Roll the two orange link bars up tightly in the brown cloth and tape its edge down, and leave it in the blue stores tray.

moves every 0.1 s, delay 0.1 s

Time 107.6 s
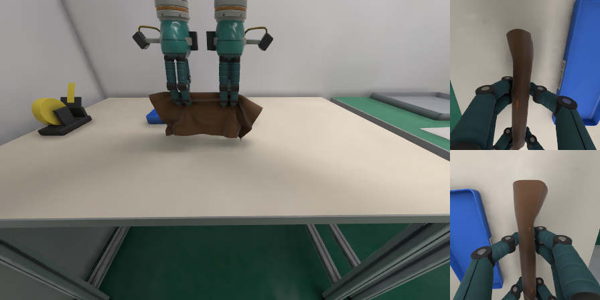C534 R503530342500600500499500400000t500488644i512505644m488506645e560463295 L475530343500600500502500600000t500509643i512493644m488492644e422474292 E500534

R500516475500501501500 L500516475
R500517472e514504498 L500517473t500481490
R500516472e512503498 L499516473
R499515474e510505499 L499515474
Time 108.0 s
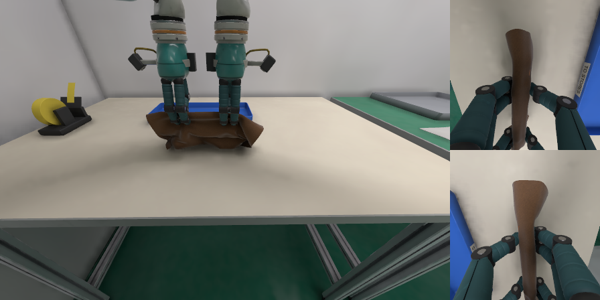C534 R503539330500600501498501400000t500488644i512505644m488506645e567466294 L475538331500600500502500600000t500509643i512493644m488492644e413480288 E500534

R499515477e508507500 L500515477
R500511482 L500512482i500514493m500514494
R500508486 L500508486
R500508487 L500508487
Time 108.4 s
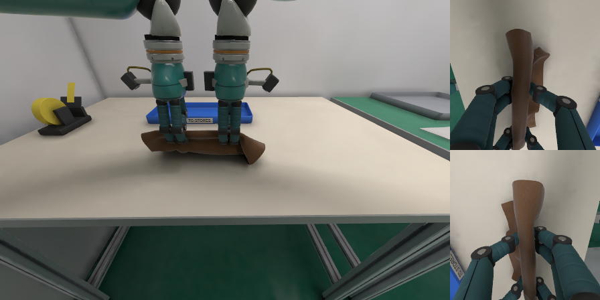C534 R503544322499600500498500400000t500488644i512505644m488506645e570468294 L475544323500600500502500600000t500509643i512493644m488492644e410483287 E500534

R500505492 L500505492
hold
R500499500
hold
hold
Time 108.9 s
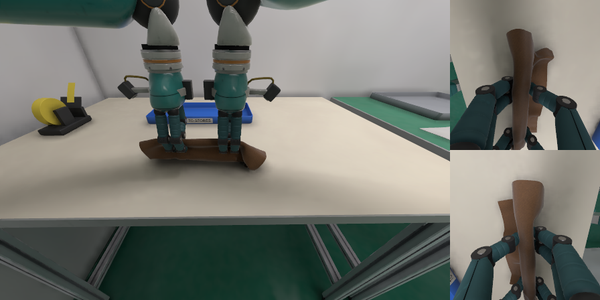C534 R502547319499600500498500400000t500488644i512505644m488506645e571470294 L475546320500600499502501600000t500509643i512493644m488492644e409484286 E500534

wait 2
R500500499 L500500499
R500501498 L500502498
R500503496500499500500 L500503496
R500503496 L500503496501499501500
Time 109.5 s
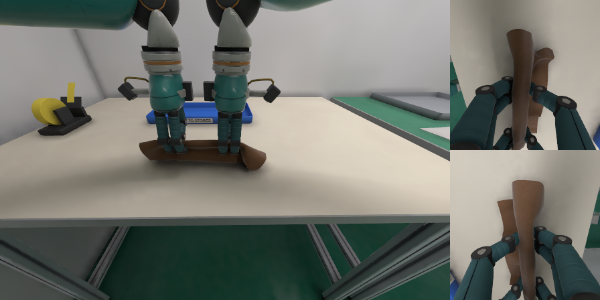C534 R502548318500600500498500400000t500488644i512505644m488506645e571470293 L475547319500600499502501600000t500509643i512493644m488492644e409485285 E500534

R499503496 L500503496
R500503496500500499500 L500503496
R500503496 L500503497
R500502497 L500503498
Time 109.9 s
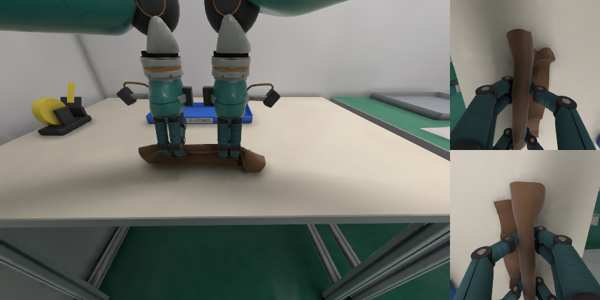C534 R502549317500600500499500400000t500488644i512505644m488506645e571471293 L475548317500600500501500600000t500509643i512493644m488492644e408486285 E500534

R500499500 L500499500
hold
hold
Li500515493
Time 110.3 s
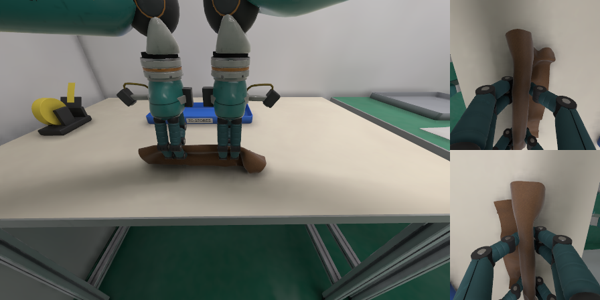C534 R502549316501600500499500400000t500488644i512505644m488506645e570471293 L475549317500600500501500600000t500509643i512493644m488492644e408486285 E500534

hold
hold
hold
hold
hold
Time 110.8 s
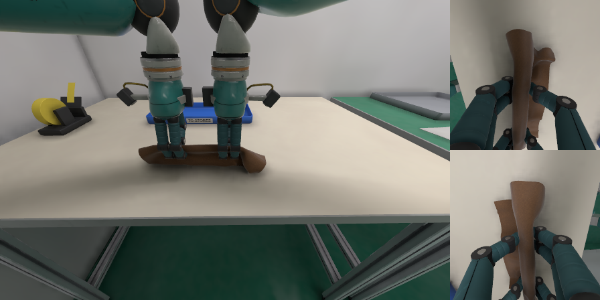C534 R502549316500600500499500400000t500488644i512505644m488506645e570471294 L475549317500600500501500600000t500509643i512493644m488492644e408486285 E500534

L500499500
hold
hold
hold
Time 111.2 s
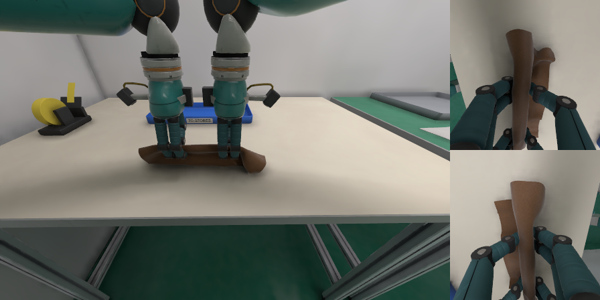C534 R502549316500600500499500400000t500488644i512505644m488506645e570471294 L475548317500600500501500600000t500509643i512493644m488492644e408486285 E500534

hold
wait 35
R500500501 L500500501
R500500502 L500500503
R500501503500500501500 L500500504500501500500
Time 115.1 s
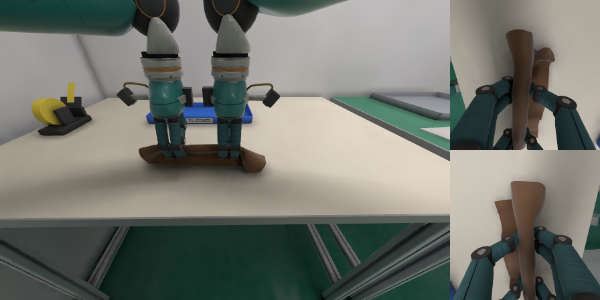C534 R502549317500600500499500400000t500488644i512505644m488506645e570471294 L475549318500600500501500600000t500509643i512493644m488492644e408486285 E500534

R500501503 L500500504
R500502503 L500501503
R500503502 L500502502
R500504501 L500503502
